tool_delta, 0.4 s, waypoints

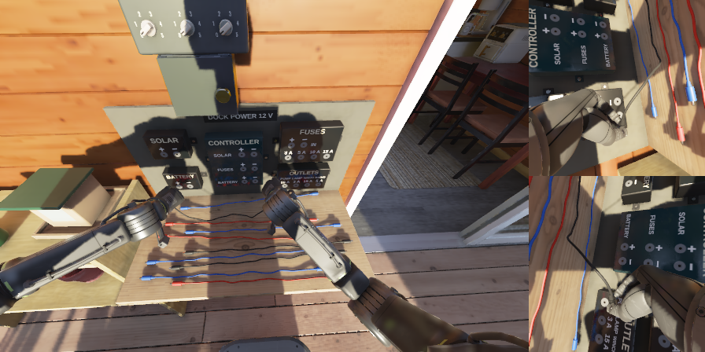R 53 516 418, 50 72 49, -70 0 71, 1, tips 12 31 104, 13 50 105, 5 38 53, -9 36 47, -19 35 43. L -306 511 375, -56 72 42, -60 0 -80, 1, tips 13 -30 104, 13 -49 105, 6 -37 53, -8 -36 47, -18 -35 43. Base. Camera 654, 0 71 70, 100 0 0

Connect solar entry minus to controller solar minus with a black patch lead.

R470557399459501458499t503519492i504480491m500500500r500501500l500500500 L431455427539501540499t503480492i504520492m500500500r500501500l500501500 B500500500
